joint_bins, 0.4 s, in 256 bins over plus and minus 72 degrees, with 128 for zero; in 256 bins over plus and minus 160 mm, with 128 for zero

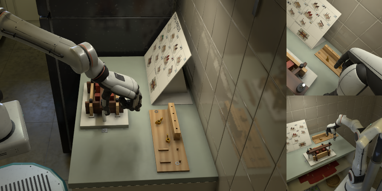R joints 38 0 108 12 47 -53, 542 -275 139, 0 0 -100, 98 -19 0, 64, tips 22 8 177, 22 124 178, 9 62 106, -14 57 94, -30 55 85. Torso joints 404. Base. Camera 204 -1141 950, 34 70 -62, 91 -41 3

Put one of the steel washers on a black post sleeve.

124 143 117 88 114 202 79 128 136 125 128 116 116 128 128 128 128 128 128 128 128 128 128 128 128 128
